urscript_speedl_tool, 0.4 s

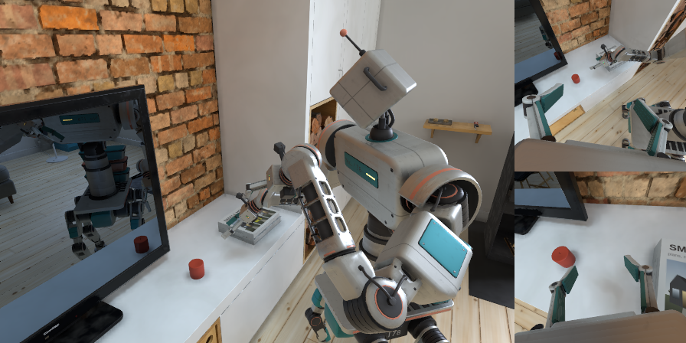R -164 838 1290, -73 68 8, 10 0 99, 102. L 35 448 882, -25 67 70, 97 14 22, 144. Camera 994, -1 39 92, 100 2 0

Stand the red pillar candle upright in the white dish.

speedl(in_tool([0.039, -0.192, 0.113, 0.31, -0.02, -0.27]), a=5) # right
rq_move(79) # right
speedl(in_tool([0.000, 0.000, 0.000, 0.00, 0.00, 0.00]), a=5) # left
rq_move(0) # left
